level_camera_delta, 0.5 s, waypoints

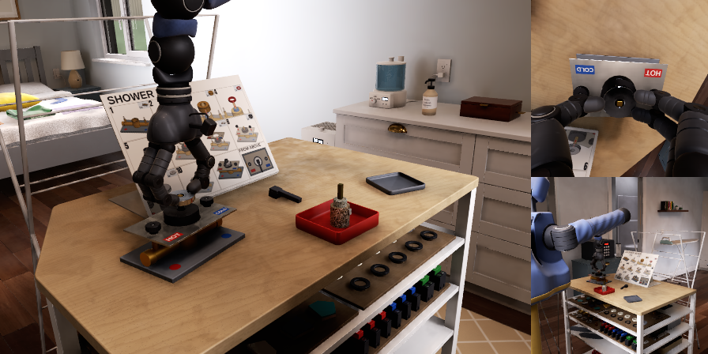R -169 313 787, -4 100 -4, -58 -5 -82, 41, tips 0 -33 158, 15 30 160, -15 30 161. Camera 420, -1 33 94, 100 4 0

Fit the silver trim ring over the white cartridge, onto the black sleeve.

R500512500500500500485t500512495i500490496m500489495
